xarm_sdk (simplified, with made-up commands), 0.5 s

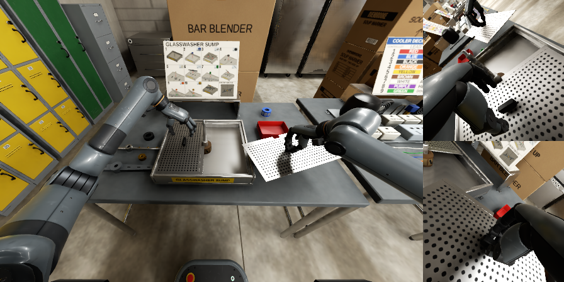R 512 -319 137, 1 2 -100, 96 29 2, 8, tips 16 34 123, 24 58 125, 6 58 124, -14 42 56. L 598 130 141, 1 0 -100, 0 100 0, 65, tips 16 -6 123, 27 -88 125, 6 -88 125, -13 -40 67. Base. Head 0 45. Camera 132 -1 555, 71 0 -71, 0 -100 0
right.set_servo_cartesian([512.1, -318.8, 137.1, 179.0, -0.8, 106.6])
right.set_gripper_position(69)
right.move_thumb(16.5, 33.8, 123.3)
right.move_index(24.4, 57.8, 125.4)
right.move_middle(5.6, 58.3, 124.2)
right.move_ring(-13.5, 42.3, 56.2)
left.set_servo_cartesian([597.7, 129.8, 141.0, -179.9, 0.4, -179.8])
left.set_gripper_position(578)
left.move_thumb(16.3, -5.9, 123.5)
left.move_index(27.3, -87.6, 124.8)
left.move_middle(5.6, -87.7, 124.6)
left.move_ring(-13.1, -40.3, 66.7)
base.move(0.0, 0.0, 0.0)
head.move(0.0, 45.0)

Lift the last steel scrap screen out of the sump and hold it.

right.set_servo_cartesian([488.9, -391.9, 115.3, 179.3, -0.5, 88.8])
right.set_gripper_position(0)
right.move_thumb(20.8, 64.8, 109.6)
right.move_index(23.4, 40.2, 118.0)
right.move_middle(5.6, 45.7, 117.8)
right.move_ring(-13.3, 41.9, 56.9)
left.set_servo_cartesian([594.6, 124.8, 141.2, -179.9, 0.5, -181.1])
left.set_gripper_position(579)
left.move_thumb(16.3, -6.0, 123.5)
left.move_index(27.7, -88.1, 124.8)
left.move_middle(5.6, -87.9, 124.6)
left.move_ring(-13.2, -40.4, 66.3)
head.move(0.1, 44.9)
